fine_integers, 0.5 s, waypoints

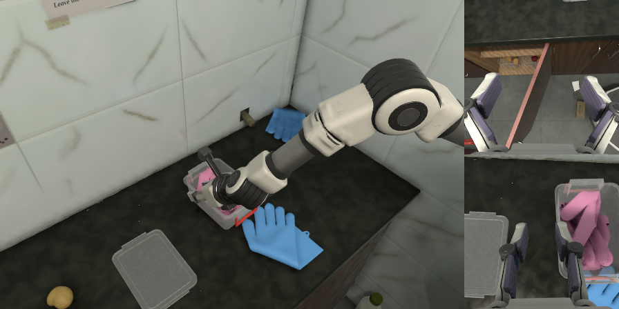R 741 -339 1025, 49 -53 -70, -71 -70 3, 35. L 616 315 1180, 51 -54 -67, -79 -61 -11, 96. Camera 678 226 1705, -2 -72 -70, -100 -1 3
74135,-33859,102490,24287,-10011,10121,3519,61623,31476,117980,23560,-12287,11107,9600

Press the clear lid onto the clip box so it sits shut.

79572,-24605,93737,23874,-11033,9978,3520,61609,31458,117995,23549,-12299,11123,9600
